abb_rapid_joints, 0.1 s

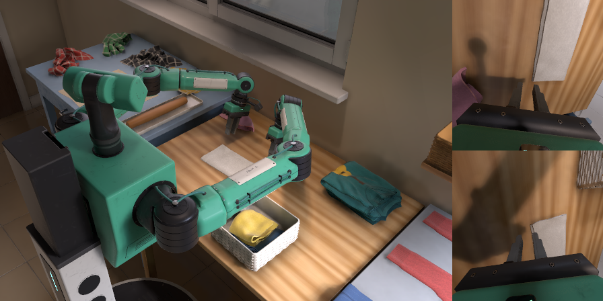R joints 89 8 -98 52 -71 98 -49, 676 -41 59, -36 -1 -93, -93 -7 36, 22. L joints 88 25 -95 64 104 -100 -51, 671 184 63, -36 -1 -93, -93 1 36, 22. Torso joints 511. Base. Camera -336 -861 1114, 54 57 -62, 73 -69 0
T_ROB_R: MoveAbsJ [89.2,7.6,-98.5,52.2,-71.1,97.9,-49.5], vmax, fine, tool0;
T_ROB_R: g_MoveTo 21.6;
T_ROB_L: MoveAbsJ [88.1,24.9,-94.6,63.8,104.2,-100.2,-51.3], vmax, fine, tool0;
T_ROB_L: g_MoveTo 22.3;
Set_torso [511.4];
Set_base [0.0,0.0,0.0];

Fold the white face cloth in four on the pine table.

T_ROB_R: MoveAbsJ [91.9,11.1,-97.8,60.8,-73.1,94.7,-48.4], vmax, fine, tool0;
T_ROB_L: MoveAbsJ [90.1,28.2,-93.8,70.0,101.7,-97.7,-48.5], vmax, fine, tool0;
